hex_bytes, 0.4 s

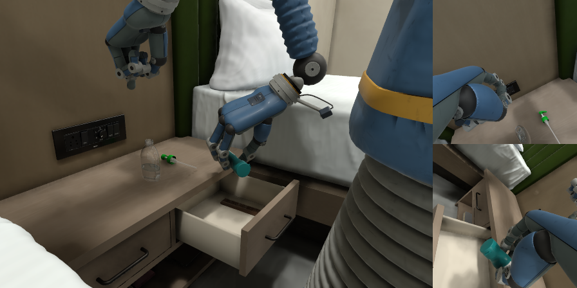R 53 328 795, -20 93 32, -94 -8 -33, 28, tips 27 47 198, 42 100 199, 11 101 199, -18 69 90. L -166 130 767, 7 99 10, 82 0 -58, 0, tips 55 -124 151, 50 -176 193, 9 -65 103, -18 -61 95. Camera 528, 0 34 94, 100 -1 0

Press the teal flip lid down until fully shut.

9037A28B082D79F745EAD8008008008008008008008008008008008007FB8007FF800800800FFF800800800800800800800800800800800800
